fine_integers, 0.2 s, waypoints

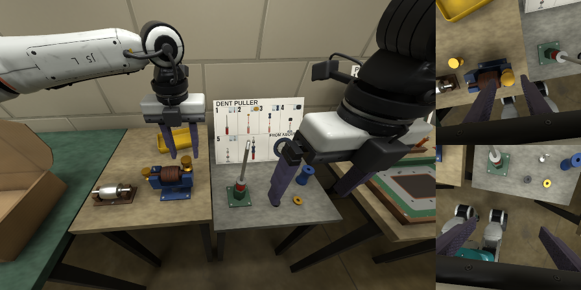R 279 -200 213, 0 0 -100, 0 -100 0, 128. L 458 48 169, 0 0 -100, -8 -100 0, 50. Base. Camera 152 -10 476, 73 -9 -68, -12 -99 0
27922,-19981,21345,-31412,6,-4,12800,45764,4755,16862,31386,-1306,-72,5006,0,0,0

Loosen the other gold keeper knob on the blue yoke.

27958,-19968,21336,-31414,7,2,12800,45874,4840,14462,30110,-8995,-71,4706,-21,0,2
